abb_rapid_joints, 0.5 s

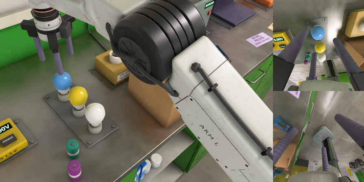R joints 148 -5 -34 86 46 -83 -12, 607 -438 1144, 0 0 -100, 0 -100 0, 116. L joints 125 22 -2 48 20 -91 34, 745 475 1049, 0 -7 -100, 42 -90 7, 82. Torso joints 737. Camera 100 564 1595, 60 -35 -72, -41 -91 10
T_ROB_R: MoveAbsJ [148.0,-4.8,-34.0,86.2,46.1,-82.7,-12.1], vmax, fine, tool0;
T_ROB_R: g_MoveTo 116.0;
T_ROB_L: MoveAbsJ [124.8,21.6,-2.1,47.8,20.3,-90.5,34.4], vmax, fine, tool0;
T_ROB_L: g_MoveTo 82.3;
Set_torso [737.5];

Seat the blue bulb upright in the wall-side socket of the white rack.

T_ROB_L: MoveAbsJ [125.8,21.5,-1.8,45.2,21.8,-95.4,36.6], vmax, fine, tool0;
